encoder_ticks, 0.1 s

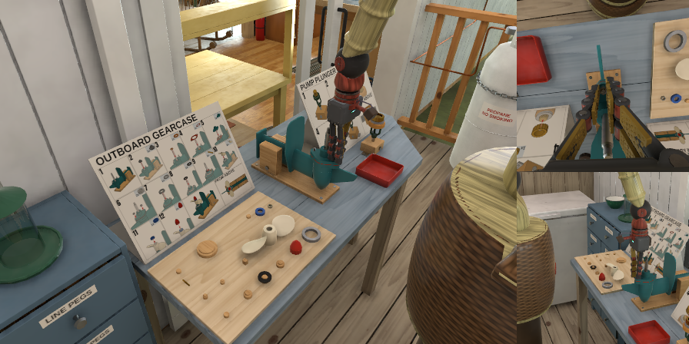R joints 5 26 41 93 0 20 -15, 540 -41 161, 0 0 -100, -17 99 0, 10. Torso joints 413. Base. Camera -74 652 764, 67 -45 -60, -56 -83 0
2101,2348,2510,3101,2051,2277,1882,10,413,0,0,2048

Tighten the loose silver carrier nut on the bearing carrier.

2101,2348,2509,3100,2049,2279,1882,25,413,0,0,2048
